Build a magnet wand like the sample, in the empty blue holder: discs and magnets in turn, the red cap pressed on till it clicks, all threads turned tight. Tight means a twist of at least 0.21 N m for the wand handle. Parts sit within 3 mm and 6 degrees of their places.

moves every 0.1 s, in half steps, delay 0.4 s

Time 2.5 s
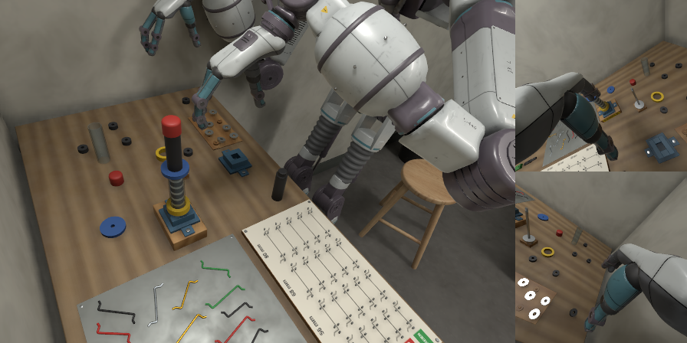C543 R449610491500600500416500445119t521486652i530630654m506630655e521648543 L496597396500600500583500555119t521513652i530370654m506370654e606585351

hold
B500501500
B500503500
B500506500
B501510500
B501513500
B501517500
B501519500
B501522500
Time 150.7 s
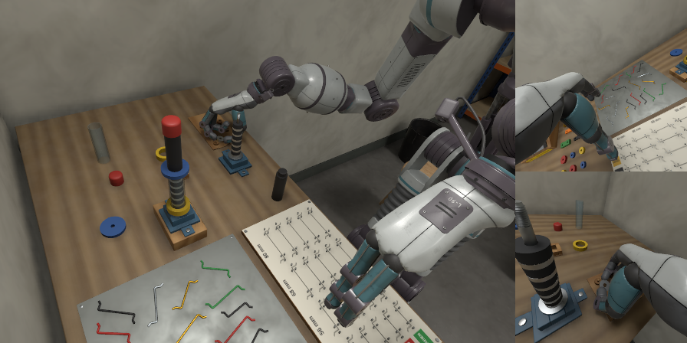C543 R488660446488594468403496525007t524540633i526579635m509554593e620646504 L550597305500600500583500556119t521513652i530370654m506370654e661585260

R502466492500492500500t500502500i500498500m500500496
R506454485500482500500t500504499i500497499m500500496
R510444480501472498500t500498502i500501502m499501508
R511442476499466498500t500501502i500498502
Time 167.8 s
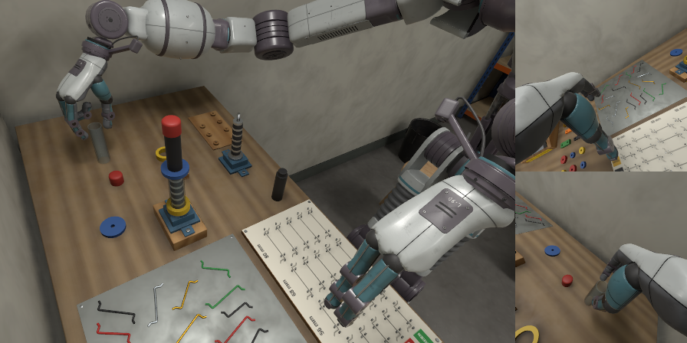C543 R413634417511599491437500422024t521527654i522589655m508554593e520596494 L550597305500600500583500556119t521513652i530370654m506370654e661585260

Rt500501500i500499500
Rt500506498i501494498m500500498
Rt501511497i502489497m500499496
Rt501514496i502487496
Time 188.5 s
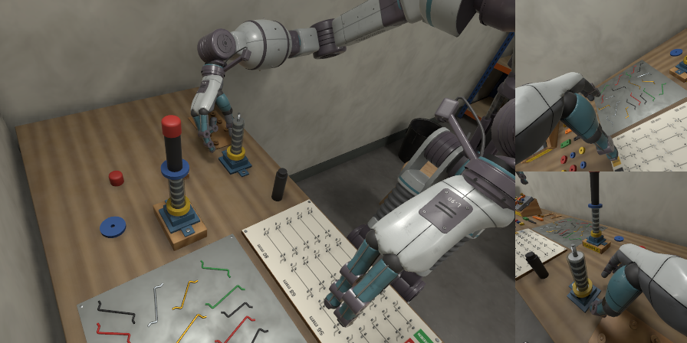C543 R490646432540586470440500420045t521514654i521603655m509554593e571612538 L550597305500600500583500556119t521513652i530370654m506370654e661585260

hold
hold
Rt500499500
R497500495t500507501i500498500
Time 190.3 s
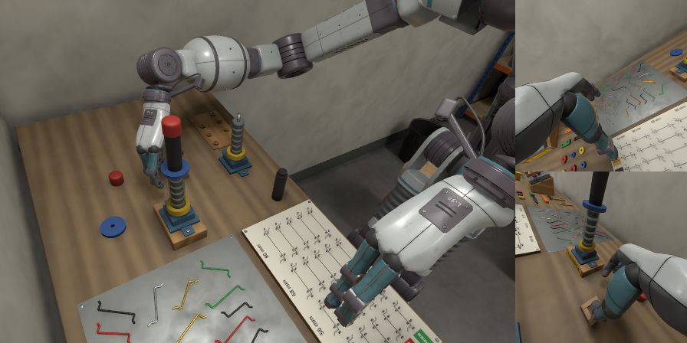C543 R458649396523597489469496405040t522516648i522599648m509554593e536614499 L550597305500600500583500556119t521513652i530370654m506370654e661585261

R440508426505482518500t500502500i500498499m500500499
R453506440504486516500t501504499i501496498m500500496
R472504467t501506499i501495499
R491502489501498504500t501497498i500504499m500500502
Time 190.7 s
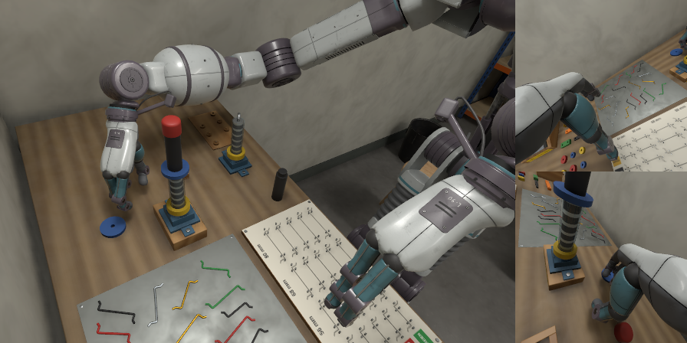C543 R442651378510599496485498401036t522519644i523596645m509554593e524609476 L550597305500600500583500556119t521513652i530370654m506370654e661585261

Rt500495499
Ri499505500
hold
hold
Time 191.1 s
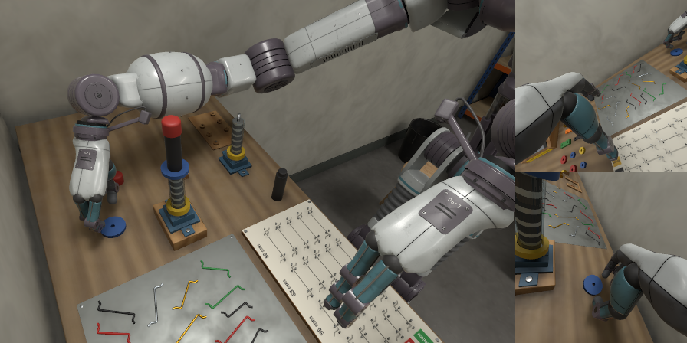C543 R432652366501600500495500400029t523523643i523592643m509554589e517603460 L550597305500600500583500556119t521513652i530370654m506370654e661585261

hold
hold
hold
R514514489
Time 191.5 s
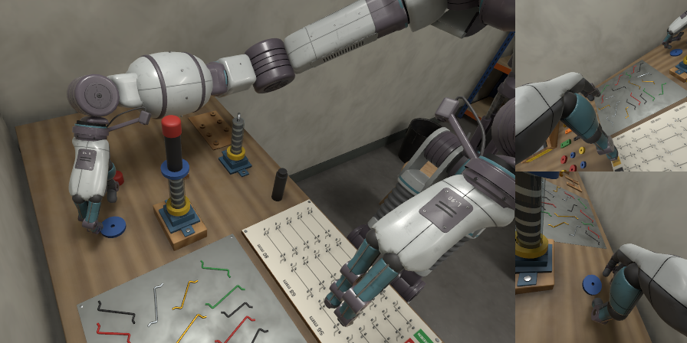C543 R432652366500600500496500400037t523519642i523597643m509554593e517603460 L550597305500600500583500556119t521513652i530370654m506370654e661585261

R523530478
R520538481
R507530492
R502520499
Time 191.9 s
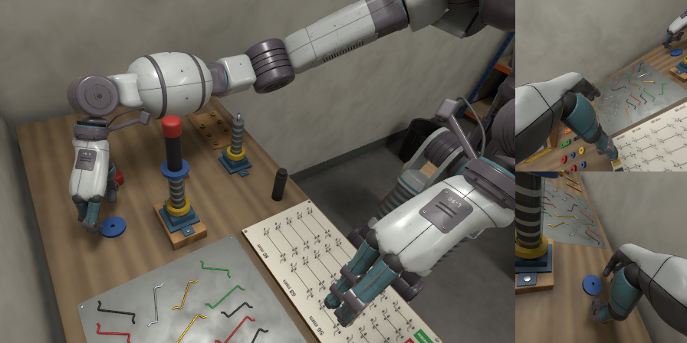C543 R432652366500600500495500400037t523519642i523598643m509554593e517603460 L550597305500600500583500556119t521513652i530370654m506370654e661585261

hold
hold
hold
R500506500t501502497i501498497
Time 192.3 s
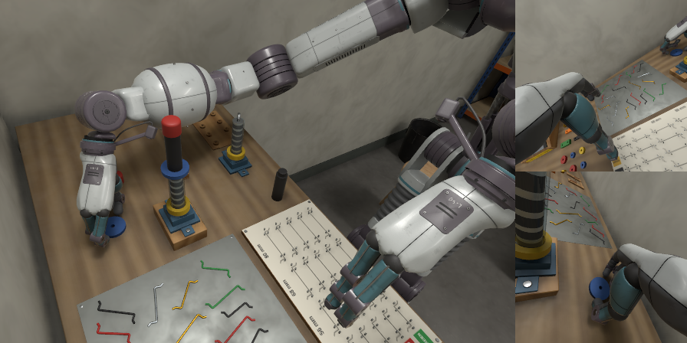C543 R435659362500600500495500400037t523518642i523598643m509554593e520606458 L550597305500600500583500556119t521513652i530370654m506370654e661585261

R500510500t502505492i502495492
R501510498i502495493
R501508498t501504495i501496496
R500504500t500504498i500496499
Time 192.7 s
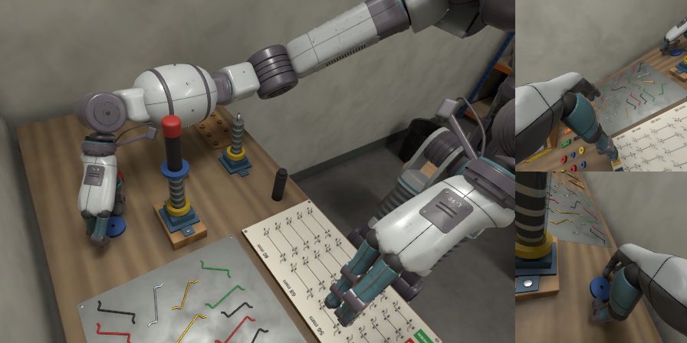C543 R435659363500600500495500400037t522519642i523598643m509554593e520607458 L550597305500600500583500556119t521513652i530370654m506370654e661585261

R500504500t500499503i499500500
Rt499501502i500498499m500500499
Rt500502502i501497499m500500496
Rt500504498i500496499
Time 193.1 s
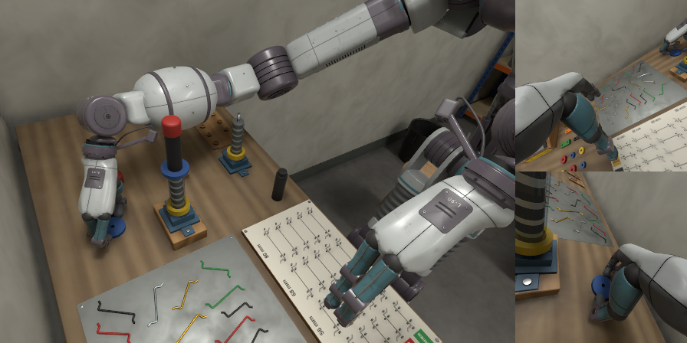C543 R435661362500600500495500400029t524524634i525592635m509554593e520607458 L550597305500600500583500556119t521513652i530370654m506370654e661585261

Rm500500496
Rm500500497
Rm500500497
hold
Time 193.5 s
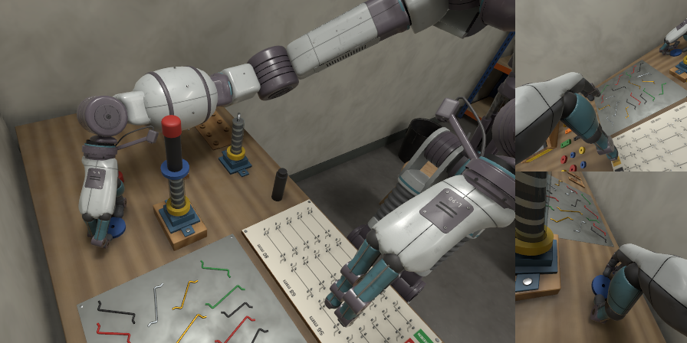C543 R435661362500600500495500400029t524524636i525591635m509554590e520607458 L550597305500600500583500556119t521513652i530370654m506370654e661585261

R500496500t500501500i500499500m500500501
R500490500t500500501i500501500m500500502
R500488500t500499502
R500492500500498500500t500498503i500502501
R500498500500486500500t497495508i498505508m500500503
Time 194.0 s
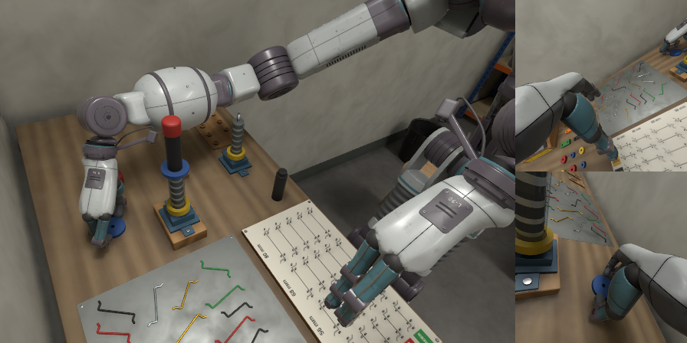C543 R435661362500600500495500400028t524524634i525591635m509554586e520607458 L550597305500600500583500556119t521513652i530370654m506370654e661585261

R500500500500472500500t498496506i498505508m500500504
R499500498500466500500t499497503
R499502498500466500500t503499500m500500502
R500502500500466500500t501499499
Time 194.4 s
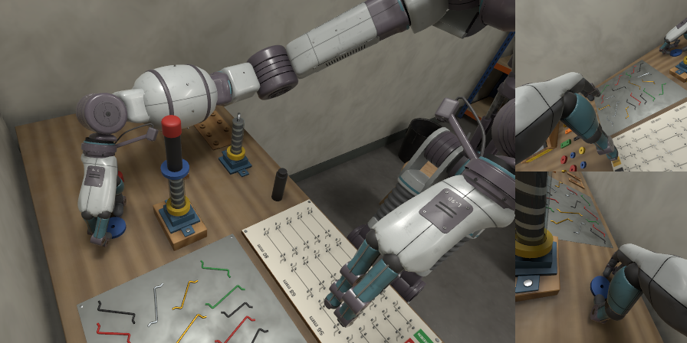C543 R435659362500600500496500400030t524523636i525592635m509554588e520607458 L550597305500600500583500556119t521513652i530370654m506370654e661585261

R500502500500468500500t498500500
R500502500501478498500
hold
Rt499499500
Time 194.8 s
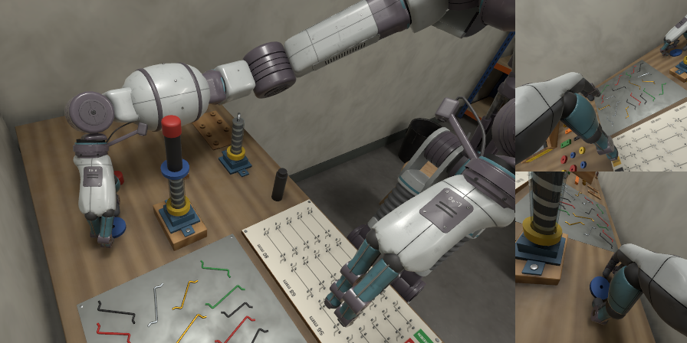C543 R435659362500600500515500401036t523519642i523597643m509554591e517602452 L550597305500600500583500556119t521513652i530370654m506370654e661585261

hold
Rt501501497i501498497m500500501
R498506499t502505492i502495492
R498508499
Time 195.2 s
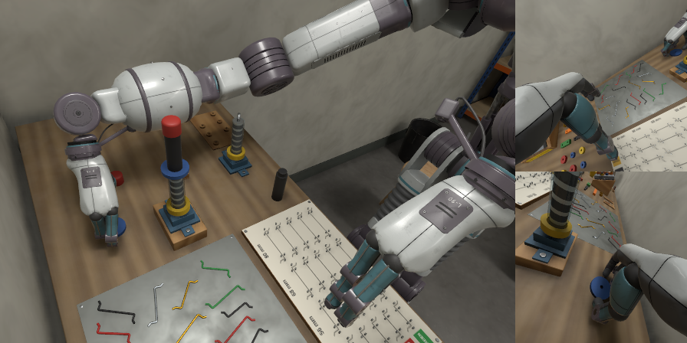C543 R435659362500600500534500406036t522520641i523597643m509554592e514598447 L550597305500600500583500556119t521513652i530370654m506370654e661585261

R500508500t501504496i501496496
R500506500t500503499i500496499
R500506500i500496500
R500506500t500499502i500499499
Rt500501502i500497499m500500497
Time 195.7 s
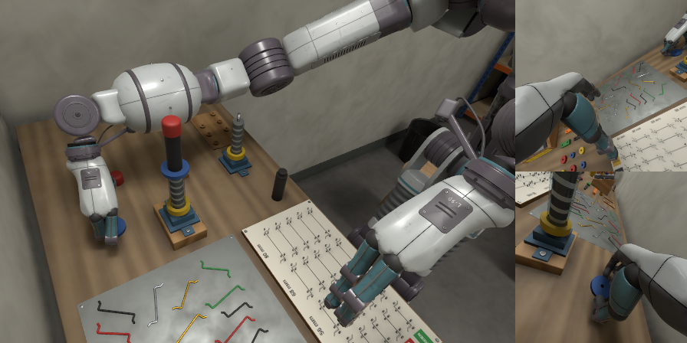C543 R435660362501600500533500406029t524524635i524593636m509554593e514598446 L550597305500600500583500556119t521513652i530370654m506370654e661585261

Rm500499496
Rt500503499m500499496
Rm500500496
hold
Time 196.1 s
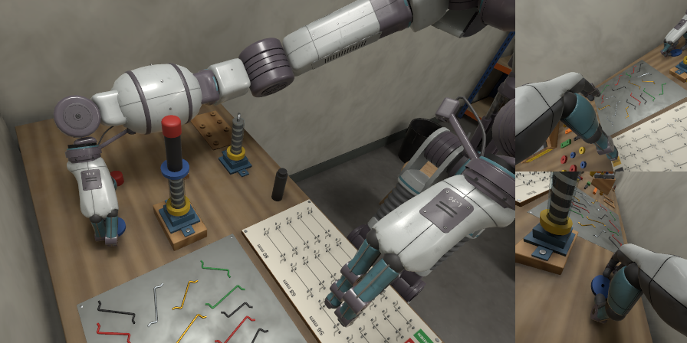C543 R435660362500600500533499406027t524525634i525590635m509554593e515598446 L550597305500600500583500556119t521513652i530370654m506370654e661585261

Rm500501498
R500502500i500498500
R500498500t500501500i500499500m500500501
R500492500t500500501i500501500
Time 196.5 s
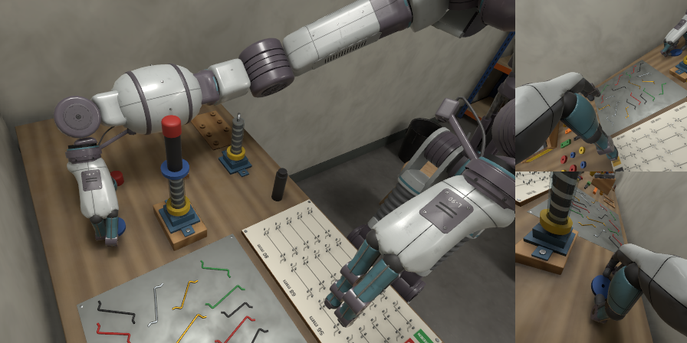C543 R435661362500600500533500406027t524525635i525590635m509554588e515598446 L550597305500600500583500556119t521513652i530370654m506370654e661585261

R500490500t500499502
R500492500499502502500t499498503i500502500
R500496500500514500500t496495507i498506507m500500503
R501500502500528500500i498506508m500500504
R499500502500534500500t500498502m500500504
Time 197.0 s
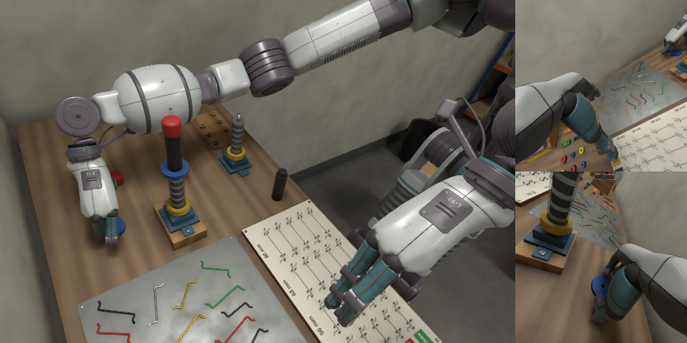C543 R435660362500600500533500406027t524524635i525590635m509554587e514598446 L550597305500600500583500556119t521513652i530370654m506370654e661585261

R499502502500534500500t503499500
R500502500500534500500t502499500i500500501
R500502500499532502500t498499500
R499502502498522501500t500499500
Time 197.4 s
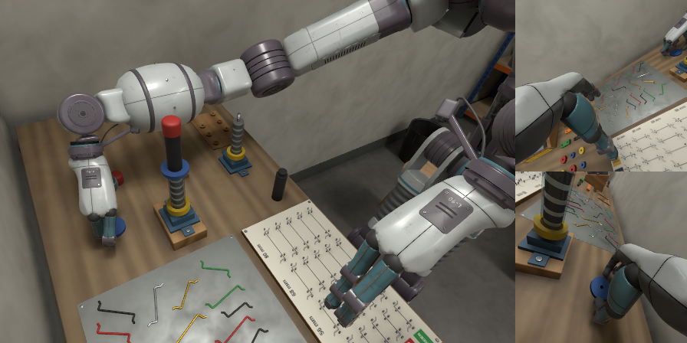C543 R435659362500600500524500403035t520520642i523596641m509554590e516601450 L550597305500600500583500556119t521513652i530370654m506370654e661585261

hold
Rt502499500
hold
Rt502501497i501499497m500500501
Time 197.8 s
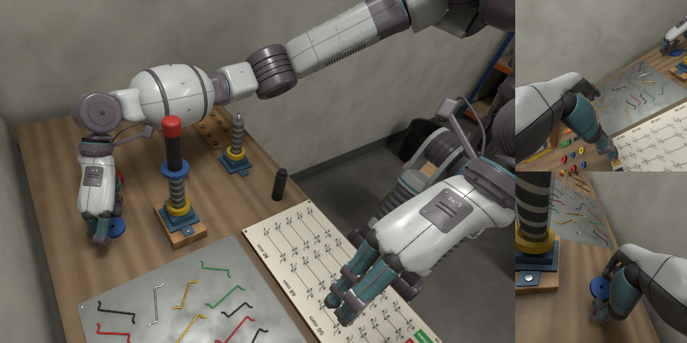C543 R435659362500600500499500400036t521519642i523597643m509554592e519606457 L550597305500600500583500556119t521513652i530370654m506370654e661585261

R502506501t502505492i501496492
R500508500i501496493
R500508500t501504496i501495496
R501506498t500503499i501495499
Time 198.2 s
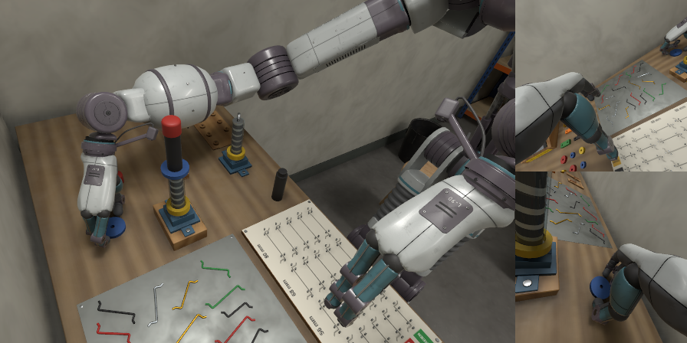C543 R435659362500600499495499400036t522519641i523597643m509554592e520607458 L550597305500600500583500556119t521513652i530370654m506370654e661585261

R501506498
R500506500t500501500i500499499
Rt500503500i500497498m500500497
Rm500500496
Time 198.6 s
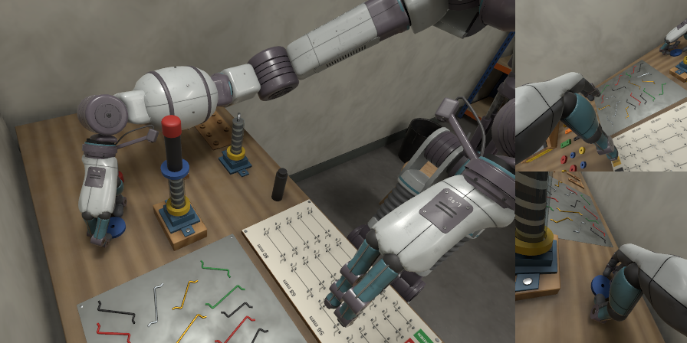C543 R435660363500600499495499400028t524525634i524591636m509554593e520608458 L550597305500600500583500556119t521513652i530370654m506370654e661585261

Rt500502500m500500496
Rm500500496
hold
hold
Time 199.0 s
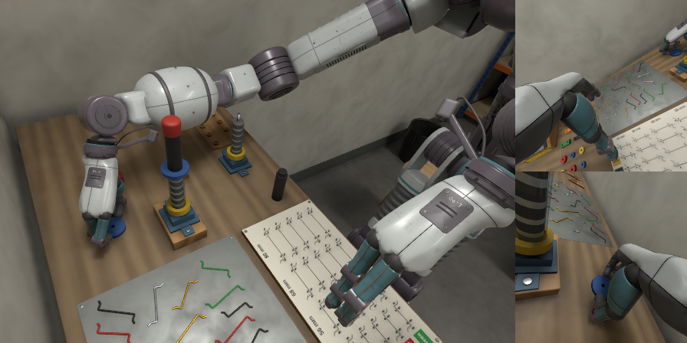C543 R435660362500600499495499400028t524525634i525592635m509554591e521608458 L550597305500600500583500556119t521513652i530370654m506370654e661585261

R500496500
R501484502
R513464514500502500500t501504499i501495500m500500499
R528450533500506500500t501505498m500501498e505504562
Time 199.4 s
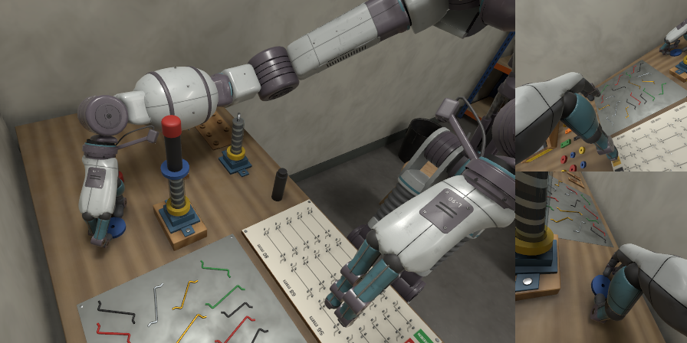C543 R435660362500600499495499400028t524525634i525592635m509554587e520608458 L550597305500600500583500556119t521513652i530370654m506370654e661585261

R548446556500510500500t500506498i500495499m500501497
R562452573501512498500i501494498
R569454579501514498500t500505499i501495498m500500497
R567456578501514498500t500504499i500496499m500500497
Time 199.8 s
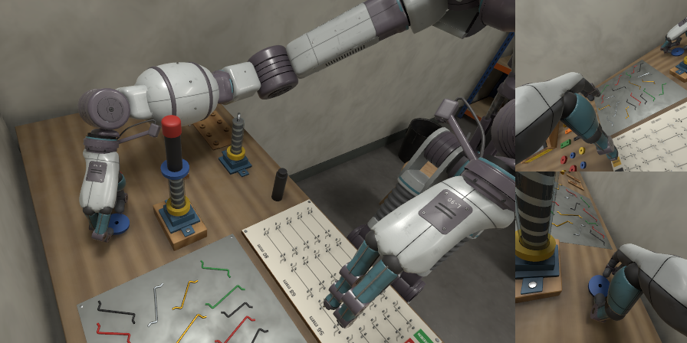C543 R437655364500600500494500400026t524526634i525589635m509554586e521608461 L549597305500600500583500556119t521513652i530370654m506370654e661585261

R567456578501514498500t500498501i500500502m500499510
R554464564499510498500t500500502i500498503
R530482534t499502502i500497502
R508498509501502496500t500504500i501495500
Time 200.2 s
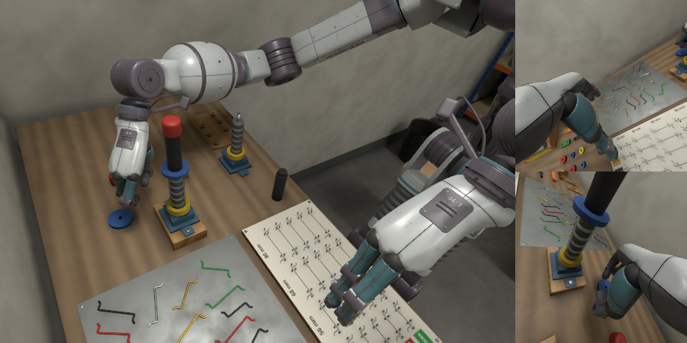C543 R450645379499600500485500401016t525533632i526583633m509555582e526610482 L550597305500600500583500556119t521513652i530370654m506370654e661585261

Rt500505500i501495500
Ri501495500
Ri500495500
Rt500502500i500495500
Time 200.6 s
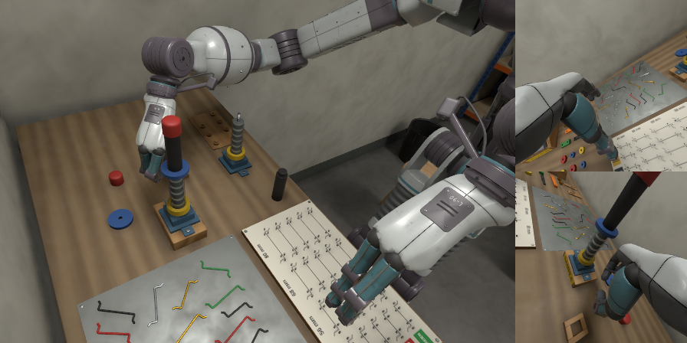C543 R459639389499600499479499402013t524534634i526580636m509554592e532610499 L550597306500600500583500556119t521513652i530370654m506370654e661585260

Rt499503500i500495500
Rt500504500i501495500
Rt500505500i501495500
Rt500505500i500495500
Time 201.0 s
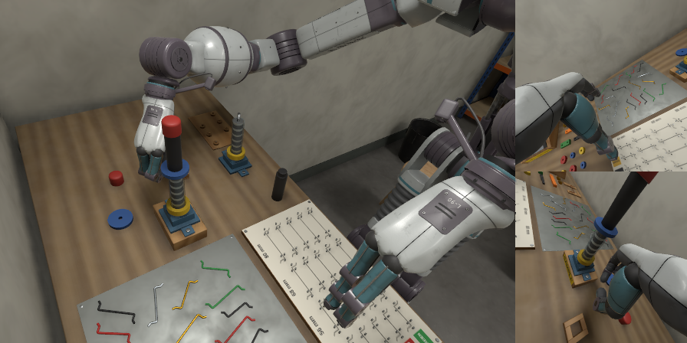C543 R459639389500600500478500402005t525538634i527574636m509554593e532610499 L550597305500600500583500556119t521513652i530370654m506370654e661585260

Rt500505500i500497500
R493504496500498500500t500499500i499507500
R476512482500496500500t500494499i499512499
R457524469500492500500t500491500i498513500
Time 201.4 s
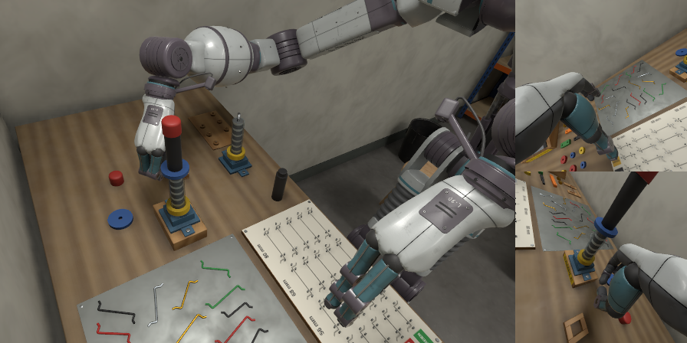C543 R459639389500600500478500402000t524543634i528567636m509554593e532610499 L550597305500600500583500556119t521513652i530370654m506370654e661585261

R440532455500488500500t500490500i499511500
R431536451500486500500t500489500i499511500
R428536447499486502500t500490499i499511499
R435534452499486502500t500489502i498511502
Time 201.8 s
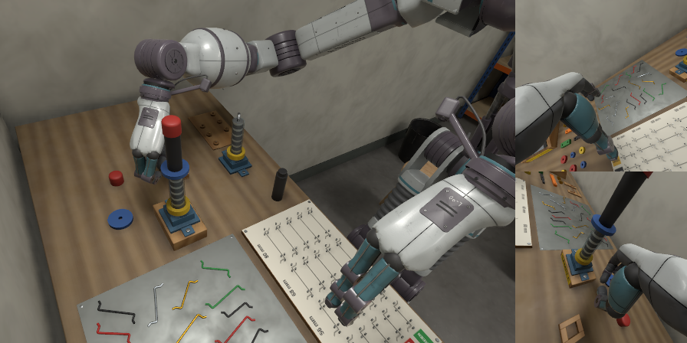C543 R457640388500600500480500402000t524543634i527572635m509554593e531610496 L550597306500600500583500556119t521513652i530370654m506370654e661585261

R447528461499490502500t497490507i497510508
R462520474499492502500
R481510488t498497504
Rt500499502
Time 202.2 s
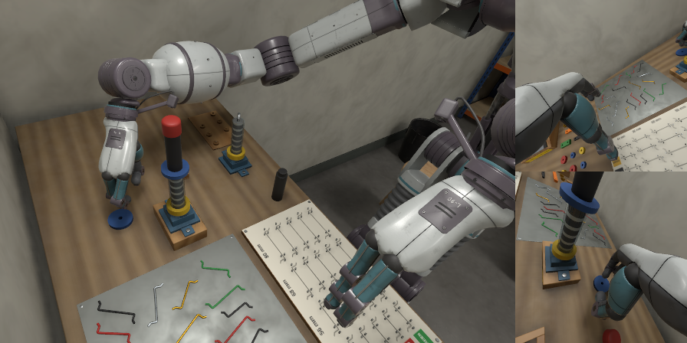C543 R441648377501600500491500400023t524528633i525589635m509554593e523608479 L550597305500600500583500556119t521513652i530370654m506370654e661585260

Rt500499502
Rt501499501
hold
hold
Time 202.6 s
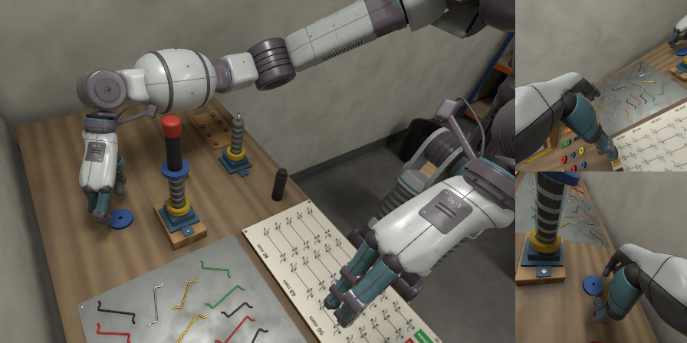C543 R434652372501600500496500400036t521520640i523597643m509554593e519605467 L550597305500600500583500556119t521513652i530370654m506370654e661585261

hold
R500500500
hold
hold
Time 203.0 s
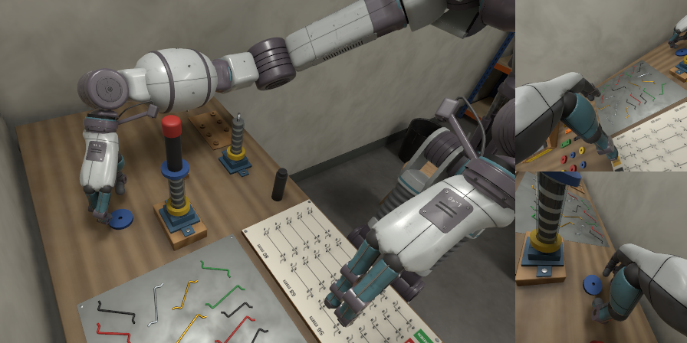C543 R435651372500600500496500400037t522519641i523597643m509554593e519605467 L550597305500600500583500556119t521513652i530370654m506370654e661585261

R512516489
R521530477
R520538481502500501500
R507530490
R501518498
hold
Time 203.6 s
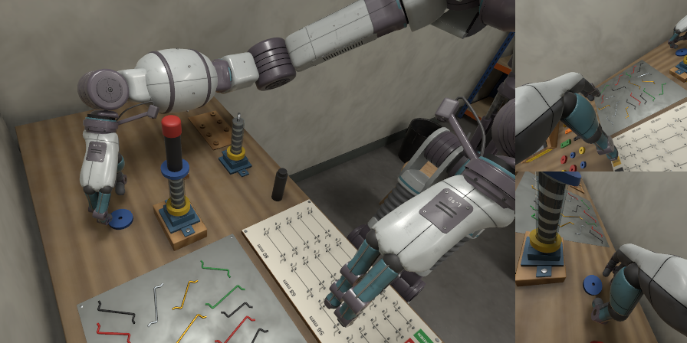C543 R435652371500600499496499400037t523519641i523597643m509554593e520606467 L550597305500600500583500556119t521513652i530370654m506370654e661585261

hold
hold
R500504500t501502497i501498497
R500508500t502505492i502495492
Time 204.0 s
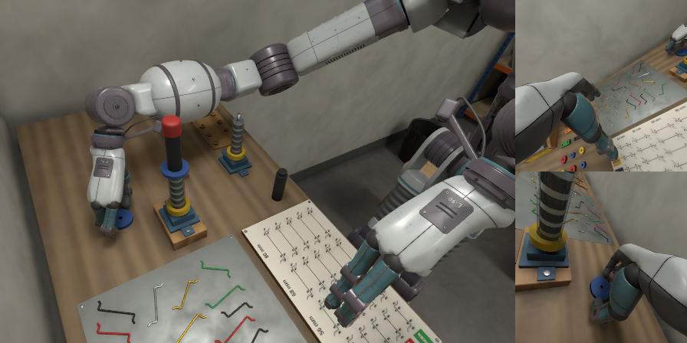C543 R438659368500600500496500400037t523519641i523597643m509554593e521608465 L550597305500600500583500556119t521513652i530370654m506370654e661585260

R500508500
R500506500t501504495i501496496
R500506500t500503498i501495499
Rt500503500
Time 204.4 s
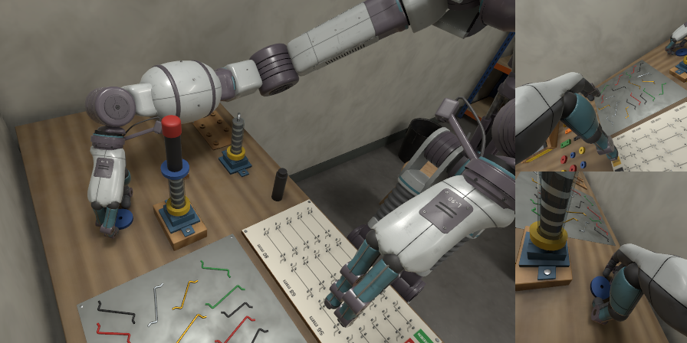C543 R438659369500600500496500400034t523520639i523596641m509554593e521608465 L550597305500600500583500556119t521513652i530370654m506370654e661585261

Rt500498502i499500500
Rt500501501i500498499m500500499
Rt500502501i500497499m500500497
Rt500504498i500496499m500499496
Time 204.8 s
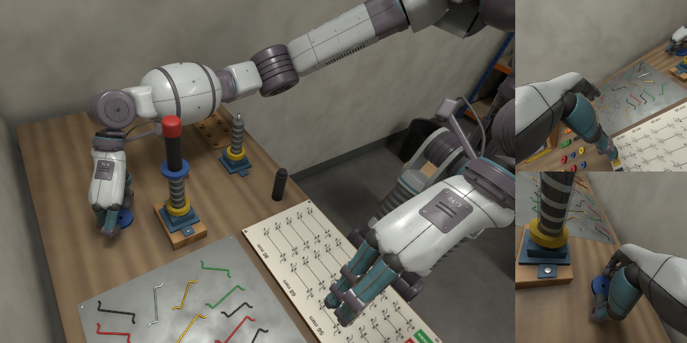C543 R438661369500600500496500400027t524525633i525590635m509554593e522609465 L550597305500600500583500556119t521513652i530370654m506370654e661585261

Rm500500496
Rt500504498i500496500m500500497
Rm500501497
R500494500i501495499
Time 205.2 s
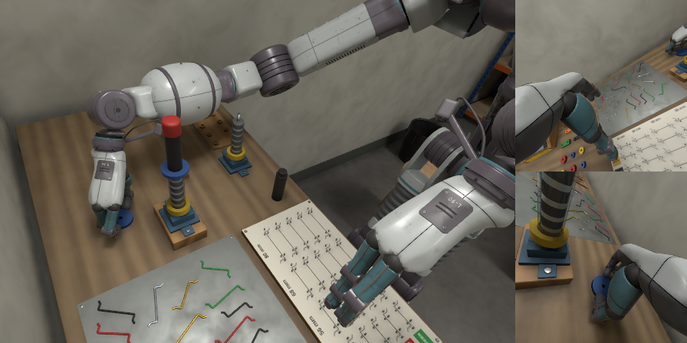C543 R438661369500600500496500400027t524525634i525589635m509554591e522609465 L550597305500600500583500556119t521513652i530370654m506370654e661585261

R501484502m500500498
R511466512500502500500
R524450526500506500500t500504499i500494499m500500498
R543446546500510500500
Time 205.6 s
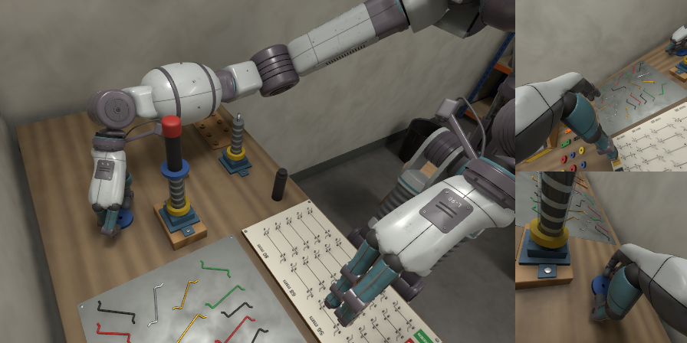C543 R438661369500600500496500400026t524526634i525590635m509554587e522609465 L550597305500600500583500556119t521513652i530370654m506370654e661585261

R556450564500512500500t500505498i501493498m500501497
R564454573498514499500t500507498i501492497m500501497
R566454572499514498500
R567454570499514498500t500508498i501491497m500500498
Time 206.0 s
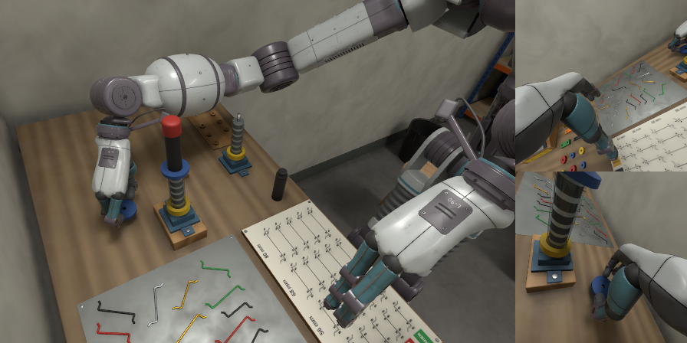C543 R440654371500600500494500400026t524526634i525590635m509554585e522609471 L549597305500600500583500556119t521513652i530370654m506370654e661585260

R565452569501514498500
R566454572501514498500
R566452572501512498500
R566454572499512498500
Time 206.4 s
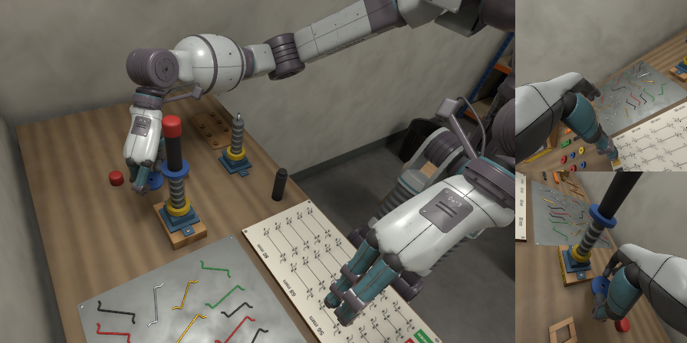C543 R455643387499600500482500402026t524526634i525589636m509556581e529611492 L550597305500600500583500556119t521513652i530370654m506370654e661585261

R564454571499514498500m500501499
R564454571501514496500
R564452571501514496500
R564452571501514498500e550456584
